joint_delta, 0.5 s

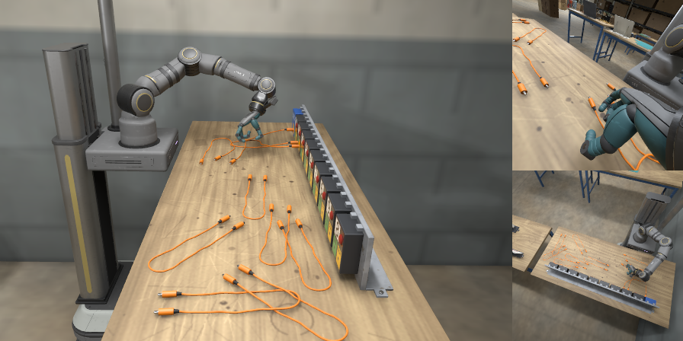R joints -48 61 -64 82 19 87 157, 473 -46 925, 21 -38 -90, -95 -30 -10, 24, tips 13 14 90, 14 65 92, 5 37 62. Torso joints 539. Base. Camera 447 -1447 1422, 3 92 -40, 100 -2 3

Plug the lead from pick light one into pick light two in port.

R533525510553571572627499t500500500m500500500
